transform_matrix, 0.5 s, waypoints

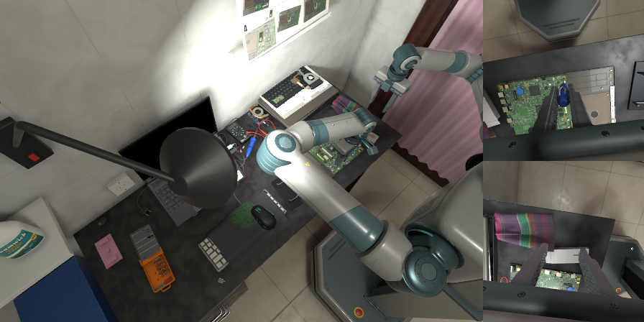R 497 -347 148, 0 0 -100, -100 1 0, 60. L 431 -32 122, -1 0 -100, 3 100 0, 19. Base. Camera 252 577 1131, 39 -27 -88, -65 -76 -5
right matrix: -0.011 -1.000 -0.002 0.497 -1.000 0.011 -0.001 -0.347 0.001 0.002 -1.000 0.148; gripper: 0.060
left matrix: -0.999 0.034 -0.007 0.431 0.034 0.999 0.005 -0.032 0.007 0.005 -1.000 0.122; gripper: 0.019
base: 0.000 0.000 0.000

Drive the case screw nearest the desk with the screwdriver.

right matrix: -0.011 -1.000 -0.002 0.497 -1.000 0.011 -0.001 -0.347 0.001 0.002 -1.000 0.147
left matrix: -0.364 -0.931 -0.009 0.432 -0.931 0.364 -0.002 -0.034 0.005 0.008 -1.000 0.121; gripper: 0.000
